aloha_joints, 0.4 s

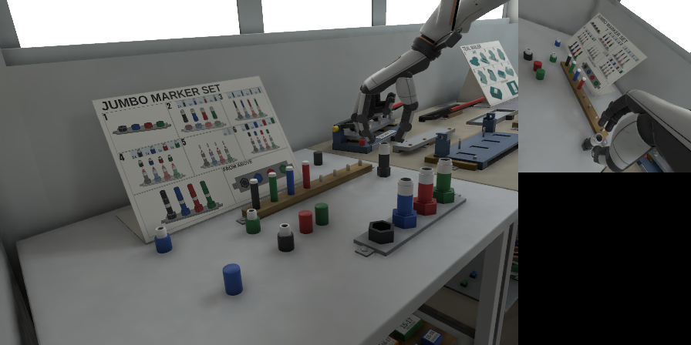R joints 16 21 83 17 72 -96, 690 -51 955, 0 0 -100, 71 71 0, 42, tips 21 35 177, 34 98 178, 9 98 178, -14 57 94, -30 56 85. Torso joints 376. Base. Camera 60 553 1167, 87 -37 -32, -42 -90 -10
[0.284, 0.372, 1.453, 0.299, 1.259, -1.671, 0.31, 0.021, 0.035, 0.177, 0.034, 0.098, 0.178, 0.009, 0.098, 0.178, -0.014, 0.057, 0.094, -0.030, 0.056, 0.085, 0.376, 0.000, 0.000, 0.000]

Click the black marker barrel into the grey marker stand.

[0.284, 0.390, 1.521, 0.358, 1.175, -1.704, 0.31, 0.021, 0.034, 0.176, 0.034, 0.098, 0.178, 0.009, 0.098, 0.178, -0.014, 0.057, 0.094, -0.030, 0.056, 0.085, 0.376, 0.000, 0.000, 0.000]
